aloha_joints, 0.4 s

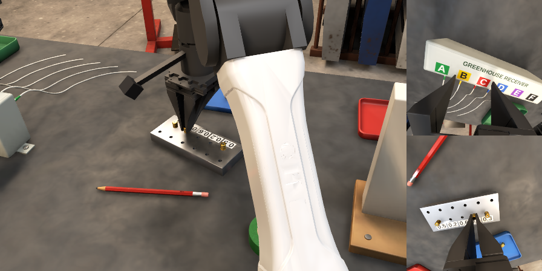R joints 24 42 67 71 90 51, 429 -97 33, 0 0 -100, 46 89 0, 8. L joints 2 23 77 78 91 3, 399 292 116, 3 2 -100, -2 100 2, 75. Camera -88 -251 443, 76 18 -63, 19 -98 -6
[0.028, 0.405, 1.351, 1.358, 1.593, 0.047, 1.00, 0.419, 0.732, 1.176, 1.233, 1.567, 0.897, 0.10]

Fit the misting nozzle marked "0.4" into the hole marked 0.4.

[0.028, 0.405, 1.351, 1.358, 1.593, 0.047, 1.00, 0.419, 0.732, 1.176, 1.233, 1.567, 0.897, 0.26]
